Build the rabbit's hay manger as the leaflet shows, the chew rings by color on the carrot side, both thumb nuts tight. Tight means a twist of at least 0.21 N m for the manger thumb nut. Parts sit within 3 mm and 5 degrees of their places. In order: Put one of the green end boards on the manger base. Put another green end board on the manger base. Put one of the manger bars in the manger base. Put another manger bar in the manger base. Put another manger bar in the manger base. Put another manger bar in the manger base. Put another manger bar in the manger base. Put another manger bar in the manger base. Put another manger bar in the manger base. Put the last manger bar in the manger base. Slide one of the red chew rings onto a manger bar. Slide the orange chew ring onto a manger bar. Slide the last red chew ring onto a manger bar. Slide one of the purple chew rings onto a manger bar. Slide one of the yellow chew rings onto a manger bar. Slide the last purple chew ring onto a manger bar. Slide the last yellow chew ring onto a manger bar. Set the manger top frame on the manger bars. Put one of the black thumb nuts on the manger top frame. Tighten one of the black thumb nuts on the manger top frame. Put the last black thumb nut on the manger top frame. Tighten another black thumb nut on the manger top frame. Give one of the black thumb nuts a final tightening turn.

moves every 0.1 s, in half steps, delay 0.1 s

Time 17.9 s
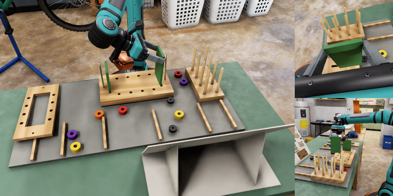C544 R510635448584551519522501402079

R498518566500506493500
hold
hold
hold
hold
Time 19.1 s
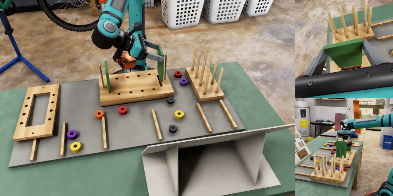C544 R511643459587546516518500402079

R501534504
R501530502
R501532502
R500536503
R500536503
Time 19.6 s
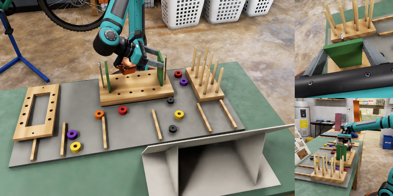C544 R511650459587546517519500402079

R500528503
hold
hold
hold
R501500502500500503519
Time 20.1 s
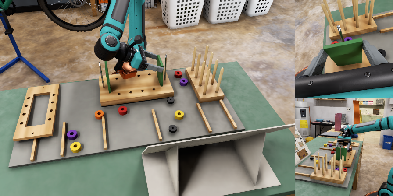C544 R511655459587546517519500402079

hold
hold
R500498503500500500500
hold
hold
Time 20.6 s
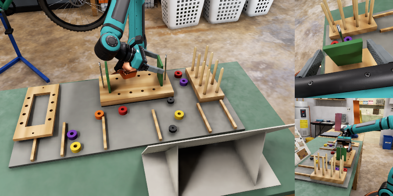C544 R511655459587547517519500402098

hold
R501472502
R508442504498494504500
R527414513495478514500
R548400522490458524500
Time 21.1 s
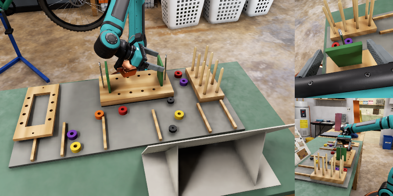C544 R511651459586547517520500402098

R568408529486440535500
R581422533481428541500
R587438531475420543460
R588450525467416544460
R588460515460414544460
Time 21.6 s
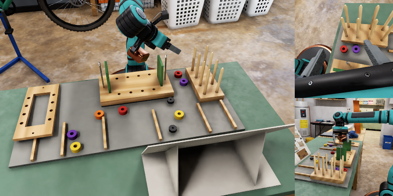C544 R524636464560569541557499418075

R587468504452412543470
R586478489442410540500
R584488473433410534500
R584500456428412527500
R586514438427418519500
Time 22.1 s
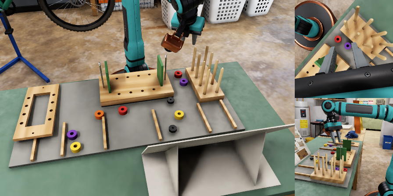C544 R539632464518591537591500458034

R584532419434428511500
R573556403452448505500
R558578396468468501500
R540598402484484499500
R527608421
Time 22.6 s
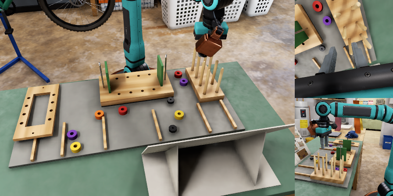C544 R555640447499600502600501502034

R515602449
R506586474
R499556491
hold
hold
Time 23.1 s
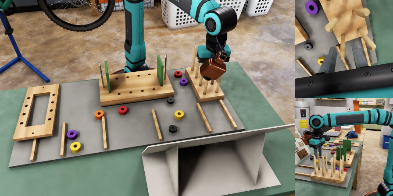C544 R558657439500600500600500504034

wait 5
R497498502
hold
hold
R494498502
hold
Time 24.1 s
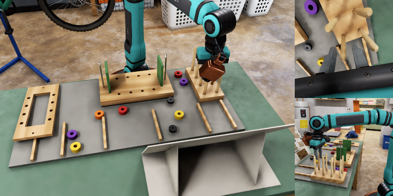C544 R557658439500600500600500504034

R493496500
R496496501500500500466
hold
hold
hold
